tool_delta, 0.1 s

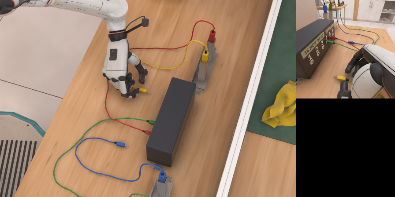R -61 1492 907, 48 85 -22, -42 0 -91, 12, tips 24 43 154, 25 91 156, 9 62 105, -14 58 93, -31 56 84. Base. Camera 2305, -2 86 50, 100 2 0

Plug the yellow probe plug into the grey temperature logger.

R500500506501501500499t500500500i499500500m500500499r500500500l501500500
